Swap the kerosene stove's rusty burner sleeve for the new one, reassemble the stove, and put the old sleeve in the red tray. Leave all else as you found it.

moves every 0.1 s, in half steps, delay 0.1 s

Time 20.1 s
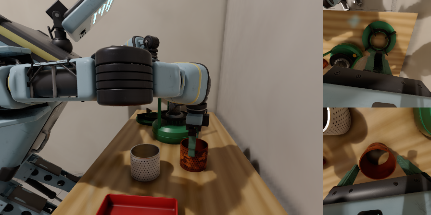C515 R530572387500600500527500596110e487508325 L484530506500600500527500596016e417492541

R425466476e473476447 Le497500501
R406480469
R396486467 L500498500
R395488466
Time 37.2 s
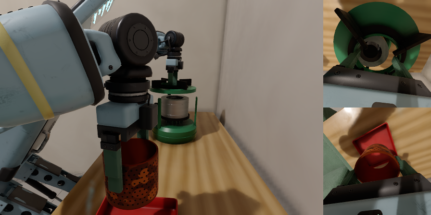C515 R490549317500600500527500596096e431518273 L515531454499600500526500596091e449490497

L512496477
hold
hold
hold
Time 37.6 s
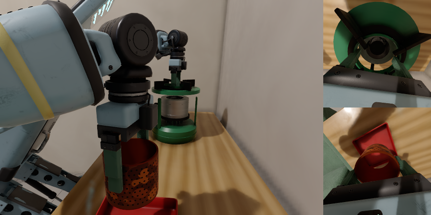C515 R490549317500600500527500596096e431518273 L517532450500600500526500597091e451491489

hold
L500512500
L500532500
L499540502
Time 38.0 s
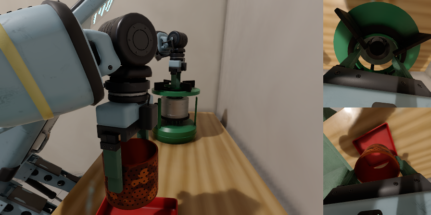C515 R490549317500600500527500596096e431518273 L517534450500600500526500596091e452492490

L497532501
L497518501
hold
hold
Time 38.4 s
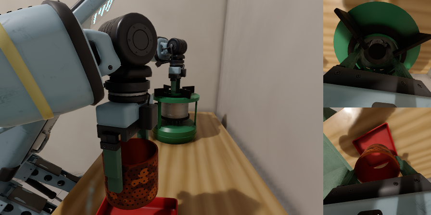C515 R490549317500600500527500596096e431518273 L517540450500600500526500596090e452495492

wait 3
R501518498 L498502499499502502490
R502540496 L498500499499502502490
R500560496 L500500500499500502490
R499572497 L500494500500500500494
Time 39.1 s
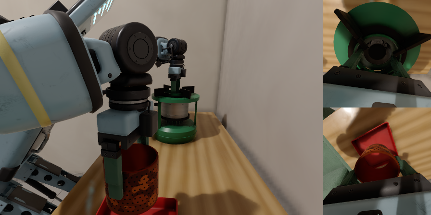C515 R490553316500600500527500596096e430519272 L517540450500600500527500596080e452495492

R500576500 L500478500
R499574502 L497458501
R497564501 L490444507e490466498
R498554499 L478442514500500500536
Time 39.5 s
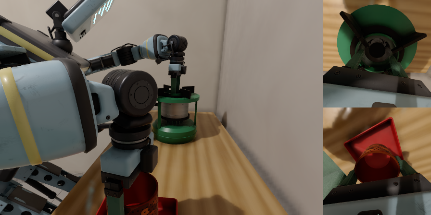C515 R490569316500600500527500596096e427520272 L517535450500600500527500596074e452493491

R500540500 L456458531
R500530500 L436480546
R499516502 L425490556
R499506502500500500514 L419494558
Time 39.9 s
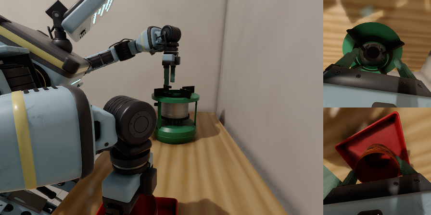C515 R490579316500600500527500596096e427520271 L508526456500600500527500596110e446487501

R500500500 L418494556
L416496557e441494583
R502496501 L415496558e435492578
R500492500 L417496559e435500572
